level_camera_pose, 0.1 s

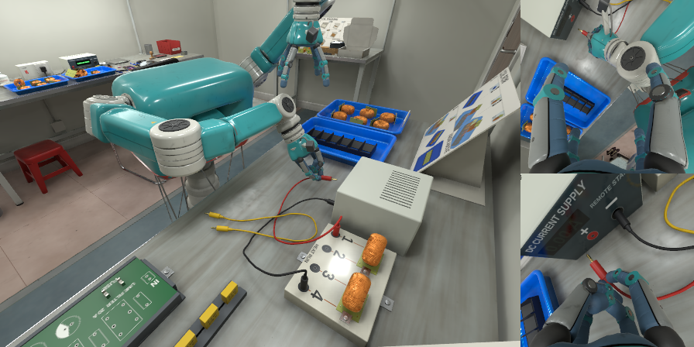R 157 417 573, 53 80 -29, -70 61 38, 0, tips 0 16 97, 7 0 121, 0 -15 75, -8 0 121. L 104 174 677, 0 100 0, -69 0 -72, 126, tips 0 73 123, 73 0 123, 0 -73 123, -73 0 123. Base. Camera 469, -1 58 82, 100 2 0
R539604393553580471430561538000t500500500i500500500m500500500r500500500 L526544419500600500431500428126t500500500i500500500m500500500r500500500 B500500500

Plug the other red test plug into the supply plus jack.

R542606390548580463437561549000t500507488i487499492m500498504r512502493
